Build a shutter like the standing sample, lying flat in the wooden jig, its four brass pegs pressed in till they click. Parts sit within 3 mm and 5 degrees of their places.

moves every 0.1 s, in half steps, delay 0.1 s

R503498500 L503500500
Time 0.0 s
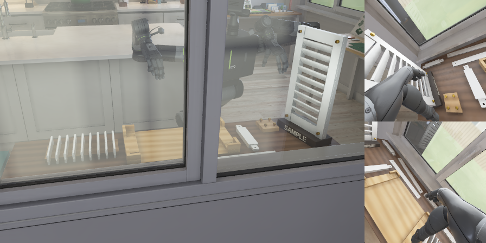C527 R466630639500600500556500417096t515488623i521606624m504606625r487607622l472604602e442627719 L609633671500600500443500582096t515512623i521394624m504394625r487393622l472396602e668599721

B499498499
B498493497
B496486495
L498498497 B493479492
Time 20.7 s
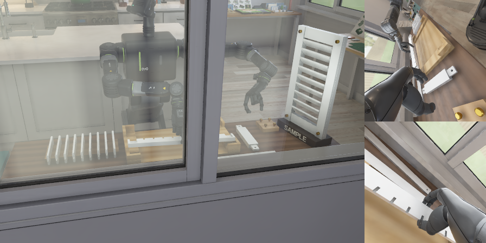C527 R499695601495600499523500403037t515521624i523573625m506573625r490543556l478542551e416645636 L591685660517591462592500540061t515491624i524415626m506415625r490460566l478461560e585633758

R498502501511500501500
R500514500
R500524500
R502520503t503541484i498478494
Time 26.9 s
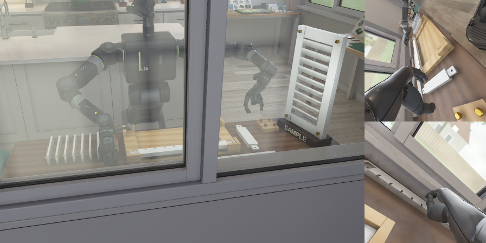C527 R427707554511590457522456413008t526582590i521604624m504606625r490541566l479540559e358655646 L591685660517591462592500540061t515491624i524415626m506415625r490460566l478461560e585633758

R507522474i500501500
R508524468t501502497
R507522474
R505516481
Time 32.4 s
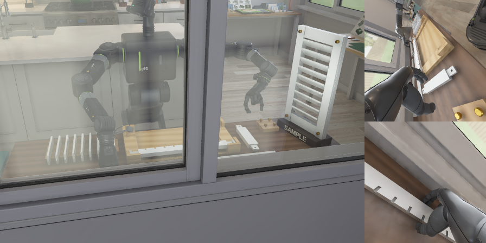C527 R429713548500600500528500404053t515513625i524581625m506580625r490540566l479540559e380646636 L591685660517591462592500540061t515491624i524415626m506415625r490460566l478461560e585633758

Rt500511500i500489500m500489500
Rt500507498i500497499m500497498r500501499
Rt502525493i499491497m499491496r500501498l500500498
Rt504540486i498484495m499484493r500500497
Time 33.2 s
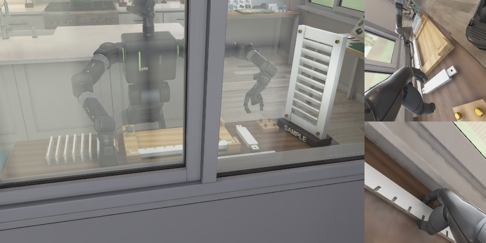C527 R429713548500600500528500404038t515520624i524573625m506573625r490540562l479540556e380646636 L591685660517591462592500540061t515491624i524415626m506415625r490460566l478461560e585633758

Rt505541484i498478494r500500497l500501498
R497486502
R498468507r499501497l500500498
R497442512
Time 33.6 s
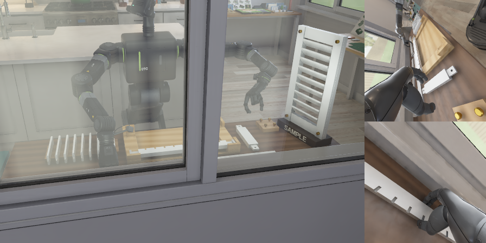C527 R429712548500600500528500404037t515520624i523573625m506573625r491540559l479541554e379646636 L591685660517591462592500540061t515491624i524415626m506415625r490460566l478461560e585633758

R496418521l500501498e464454500
R510414535500496500500
R536436558500488500500t504541483m500480492r500502499
R561464574502480499500
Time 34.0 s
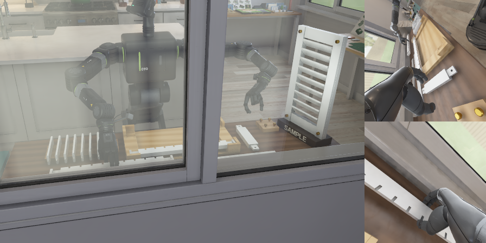C527 R429698553500600499529499404037t516520624i523572625m506572625r490541557l478542552e372637636 L591685660517591462592500540061t515491624i524415626m506415625r490460566l478461560e585633758

R574482579503476500500
R578492581501476502500e506492498
R576494580500476500500e512492496
R578494581502476499500e516496495
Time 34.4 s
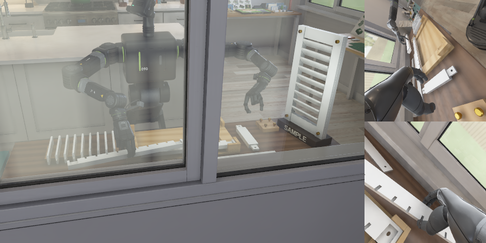C527 R446693571499600500545500411037t516521624i523572625m507572625r490543556l478542551e371635637 L591685660517591462592500540061t515491624i524415626m506415625r490460566l478461560e585633758

R576494580502476499500e522500493
R575494581500474500500e527500492
R570494578500470500500e525500493
R556494570502466499500e519500495
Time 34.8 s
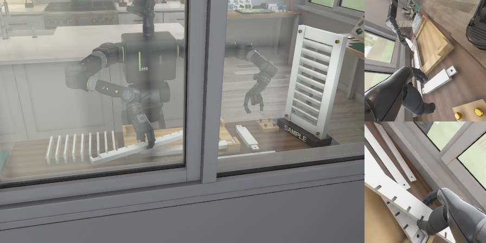C527 R461692585500600500559500419037t516521624i523572625m507572625r490543556l478542551e374635636 L591685660517591462592500540061t515491624i524415626m506415625r490460566l478461560e585633758

R541496557502462499500t503541484e510500497
R524496543500462500500
R517498538500460500500
R515496534502460499500
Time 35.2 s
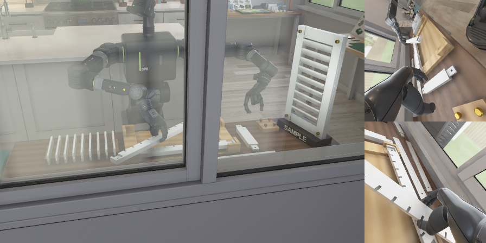C527 R471692598499600500578500438037t515521624i523572625m507572625r490543556l478542551e377635635 L591685660517591462592500540061t515491624i524415626m506415625r490460566l478461560e585633758

R513498536502462499500
R515496534500462500500
R516496536500462500500
R516496536502462499500
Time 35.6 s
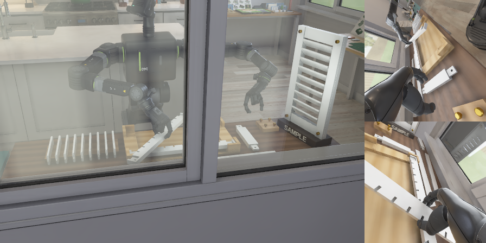C527 R475692605499600500593501463037t515521624i523572625m507572625r490543556l478542551e377636635 L591685660517591462592500540061t515491624i524415626m506415625r490460566l478461560e585633758

R513498536502460499500
R513498536499460498500e516504498
R515496534499462498500
R515496534500462500500
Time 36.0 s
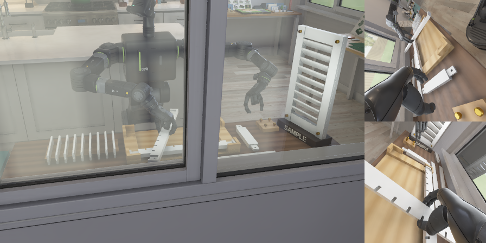C527 R479692612500600500600500492037t515521624i523572625m507572625r490543556l478542551e380638634 L591685660517591462592500540061t515491624i524415626m506415625r490460566l478461560e585633758

R512498534501462502500
R511496533500460500500
R508496532500460500500
R507496531501462502500
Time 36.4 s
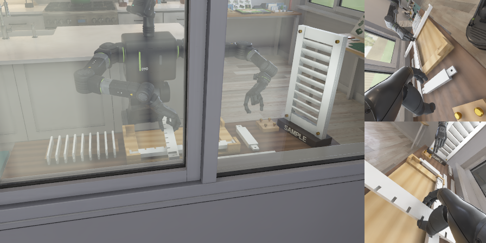C527 R482692620500600500597500524037t515521624i523572625m507572625r490543556l478542551e386641634 L591685660517591462592500540061t515491624i524415626m506415625r490460566l478461560e585633758

R502498529501462502500
R502498529501462502500
R502496529501462502500e527502499
R502496529501460502500e532498498
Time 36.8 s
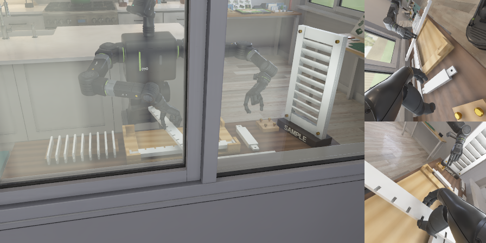C527 R484692626499600500586501550037t515521624i523572625m507572625r490543556l478542551e392642633 L591685660517591462592500540061t515491624i524415626m506415625r490460566l478461560e585633758

R500496528501460502500e533502499
R500496528501462502500e533502499
R502496529500462500500e534500501
R501498527500462500500e537502501
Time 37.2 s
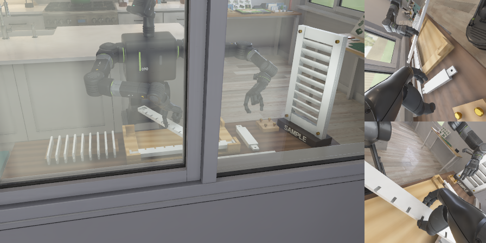C527 R484692632498600500568501573037t515521624i523572625m507572625r490543556l478542551e398642633 L591685660517591462592500540061t515491624i524415626m506415625r490460566l478461560e585633758

R502496529501462502500e538500503
R501498527501462502500e538498503
R502496529501460502500
R501496530501462502500
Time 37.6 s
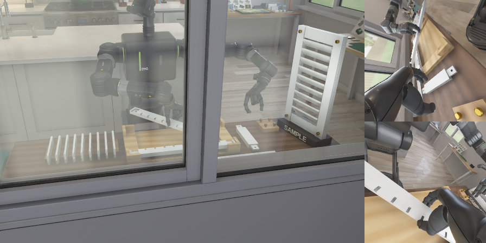C527 R485692637497600500548501588037t515521624i523572625m507572625r490543556l478542551e404642634 L591685660517591462592500540061t515491624i524415626m506415625r490460566l478461560e585633758

R501496530500462500500
R501496527500462500500
R501496527501462502500
R501498527501462502500
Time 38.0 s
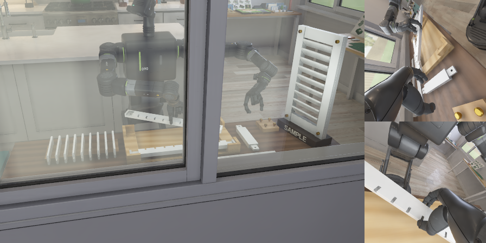C527 R486692644497600500517501599037t515521624i523572625m507572625r490543556l478542551e413643635 L591685660517591462592500540061t515491624i524415626m506415625r490460566l478461560e585633758

R501498530500462500500e539492507
R500498528500462500500
R501496527501464502500
R500506523501470502500
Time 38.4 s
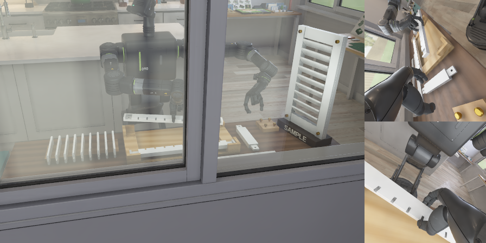C527 R487692649496600499492500600037t515521624i523572625m507572625r490543556l478542551e419642636 L591685660517591462592500540061t515491624i524415626m506415625r490460566l478461560e585633758

R498520514500482500500
R497522505498492501500
hold
R498498501500500500500
